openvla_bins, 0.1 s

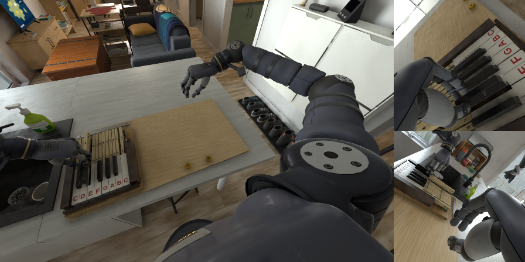R -25 -147 578, -41 66 63, -86 -4 -51, 14, tips 15 32 124, 24 61 125, 6 61 126, -10 40 66, -21 39 59. L -415 117 526, 3 56 83, -92 34 -19, 7, tips 15 -35 124, 24 -57 126, 7 -58 126, -10 -43 56, -22 -42 51. Base. Camera 1498, 0 -62 -79

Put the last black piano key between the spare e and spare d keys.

128 128 128 128 128 128 38 128 128 128 128 128 128 128 128 128 128 128 128 128 128 128 128 129 129 128 128 128 0 128 128 128 128 128 128 128 128 128 128 128 128 128 128 128 128 128 128
